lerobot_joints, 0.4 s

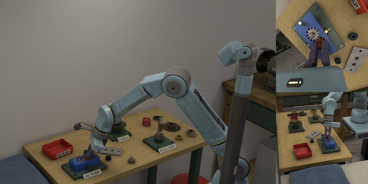R joints -48 34 -13 101 31 33 114, 495 399 68, 19 39 -90, 90 -44 0, 10. Torso joints 449. Base. Camera -824 1228 1029, 71 -58 -40, -61 -79 6
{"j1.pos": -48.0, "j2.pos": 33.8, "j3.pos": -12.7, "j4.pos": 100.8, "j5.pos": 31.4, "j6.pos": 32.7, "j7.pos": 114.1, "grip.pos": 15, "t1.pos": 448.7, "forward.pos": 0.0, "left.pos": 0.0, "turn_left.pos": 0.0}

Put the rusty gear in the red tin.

{"j1.pos": -49.9, "j2.pos": 31.9, "j3.pos": -15.5, "j4.pos": 98.6, "j5.pos": 27.6, "j6.pos": 37.4, "j7.pos": 116.3, "grip.pos": 0, "t1.pos": 448.7, "forward.pos": 0.0, "left.pos": 0.0, "turn_left.pos": 0.0}
